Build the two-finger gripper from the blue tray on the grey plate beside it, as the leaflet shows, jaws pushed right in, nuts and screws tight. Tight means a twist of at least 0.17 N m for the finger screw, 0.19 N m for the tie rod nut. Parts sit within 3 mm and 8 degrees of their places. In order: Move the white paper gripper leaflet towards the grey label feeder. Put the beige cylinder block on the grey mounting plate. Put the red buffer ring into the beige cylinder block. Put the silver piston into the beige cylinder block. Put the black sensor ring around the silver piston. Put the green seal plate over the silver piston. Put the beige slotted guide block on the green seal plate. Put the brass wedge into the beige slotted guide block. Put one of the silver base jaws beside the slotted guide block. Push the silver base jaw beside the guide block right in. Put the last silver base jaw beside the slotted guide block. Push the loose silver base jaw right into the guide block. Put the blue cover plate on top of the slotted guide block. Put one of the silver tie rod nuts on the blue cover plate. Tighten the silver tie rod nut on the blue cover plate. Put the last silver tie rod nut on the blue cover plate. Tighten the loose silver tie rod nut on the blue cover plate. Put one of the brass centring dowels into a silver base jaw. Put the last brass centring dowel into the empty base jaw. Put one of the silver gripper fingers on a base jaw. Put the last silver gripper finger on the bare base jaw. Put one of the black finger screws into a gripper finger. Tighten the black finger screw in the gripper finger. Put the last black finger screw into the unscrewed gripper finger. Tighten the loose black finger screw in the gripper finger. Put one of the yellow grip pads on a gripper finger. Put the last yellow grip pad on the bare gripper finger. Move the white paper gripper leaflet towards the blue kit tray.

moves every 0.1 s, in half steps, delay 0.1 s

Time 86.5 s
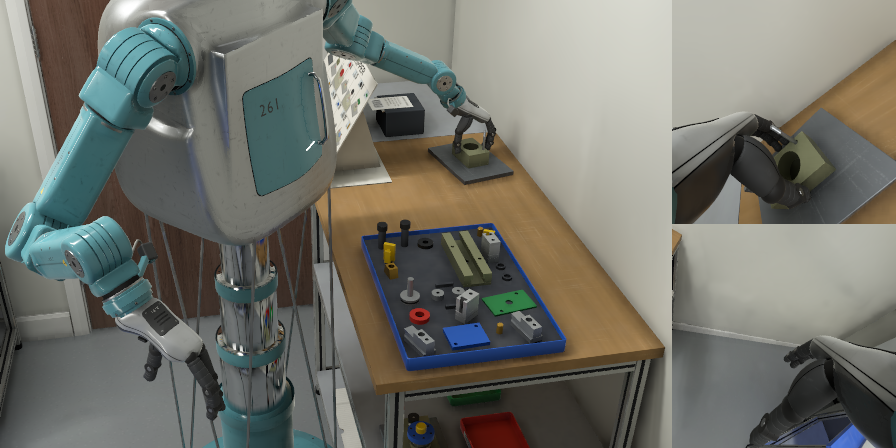C531 R441695474500600500584500445096t515488623i521606624m504606625e380675537 L579742753497600502406498465065t515494625i523413625m506413625e500659720

L501418482498502500500
L502416458498508500500
L505426424500516500500
L510438396500522500500
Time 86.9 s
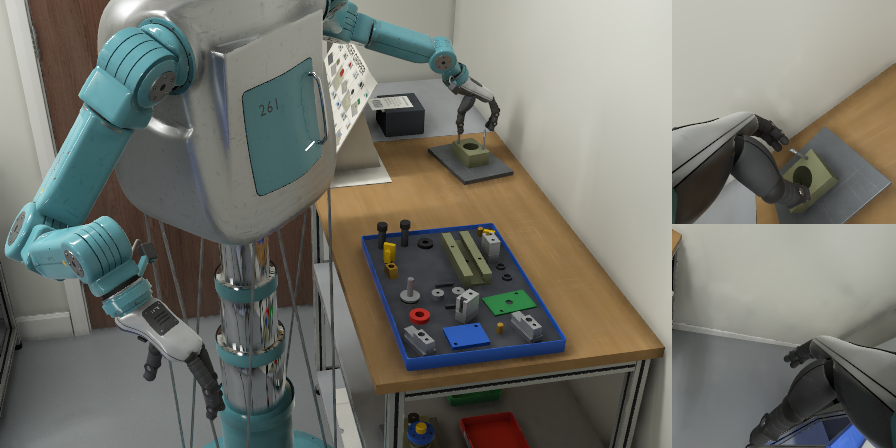C531 R441695474500600500584500445096t515488623i521606624m504606625e380675537 L580724744498600502404499470065t515494625i523413625m506413625e490651727

L509446386498524500500
L506452382498524500500
L504456379498524500500
L500462377498526500500
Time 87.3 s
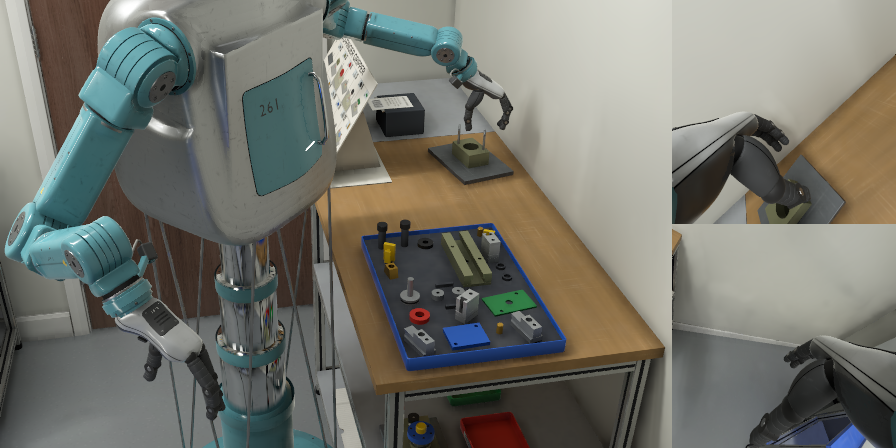C531 R441695474500600500584500445096t515488623i521606624m504606625e380675537 L581713719499600502401499487065t515494625i523413625m506413625e487650728

L496464376498528500500e518494503
L492468375500528502500e524494502
L488474375498526502500e531498499
L485480374498526500500e535502495
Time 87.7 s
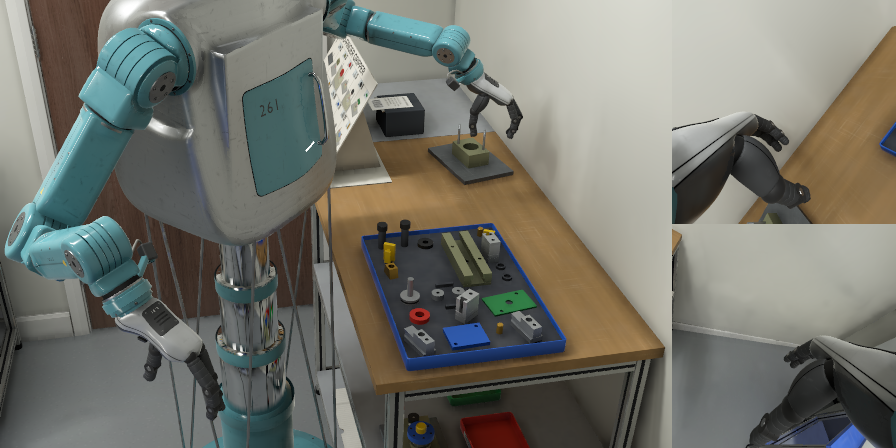C531 R441695474500600500584500445096t515488623i521606624m504606625e380675537 L580706693499600502400499507065t515494625i523413625m506413625e492649728

L479486373498528500500
L475488373498528500500
L470494374498528502500
L466502378498528502500
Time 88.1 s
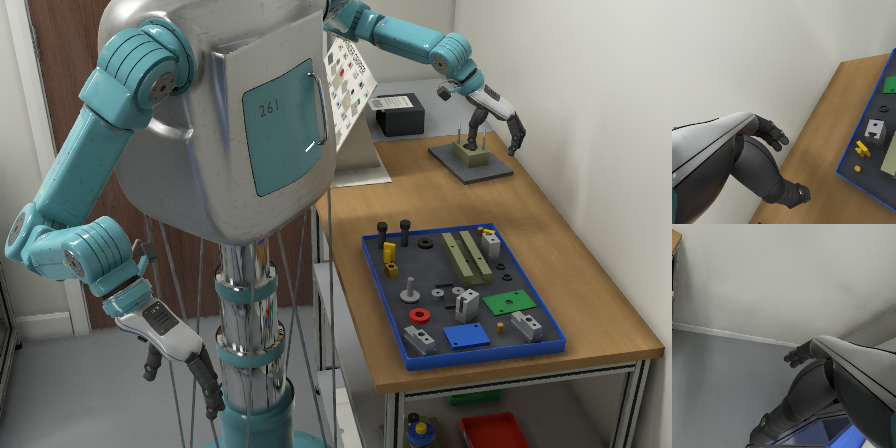C531 R441695474500600500584500445096t515488623i521606624m504606625e380675537 L575704666500600502404499527065t515494625i523413625m506413625e501651725

L464508379498528500500
L459514381498528500500
L455520382498528500500
L449524383498528500500
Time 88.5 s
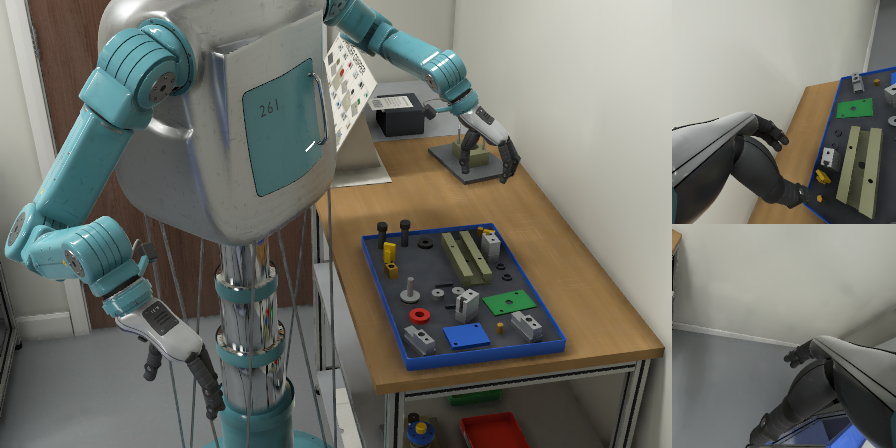C531 R441695474500600500584500445096t515488623i521606624m504606625e380675537 L566707641500600502411500545065t515494625i523413625m506413625e511658717

L446530387498528502500
L444536390498526502500
L441540394498526500500
L437544395498526500500
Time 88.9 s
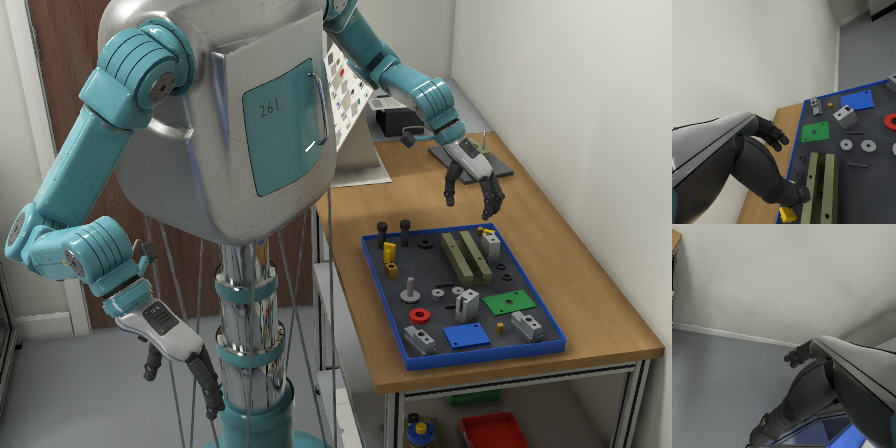C531 R441695474500600500584500445096t515488623i521606624m504606625e380675537 L556713620500600501420500560065t515494625i523413625m506413625e513669706

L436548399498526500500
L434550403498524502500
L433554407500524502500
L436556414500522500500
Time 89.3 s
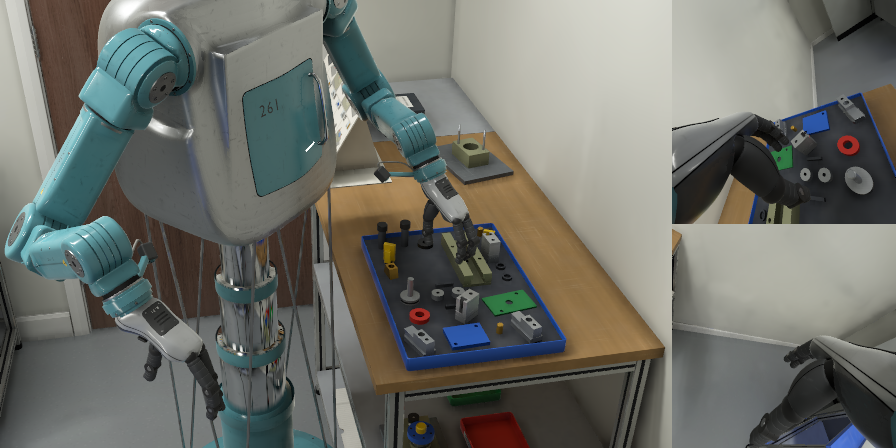C531 R441695474500600500584500445096t515488623i521606624m504606625e380675537 L541725597500600501434499575065t515494625i523413625m506413625e509682686

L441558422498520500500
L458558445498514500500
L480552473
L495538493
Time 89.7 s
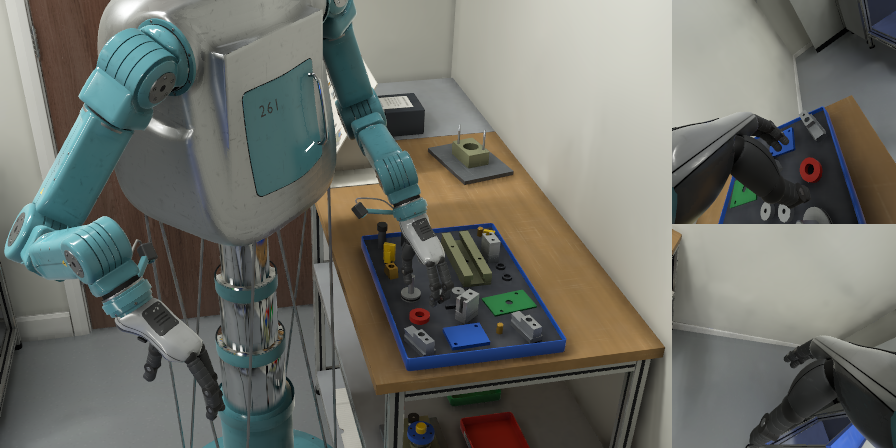C531 R441695474500600500584500445096t515488623i521606624m504606625e380675537 L532737584501600501442500581065t515494625i523413625m506413625e505687676

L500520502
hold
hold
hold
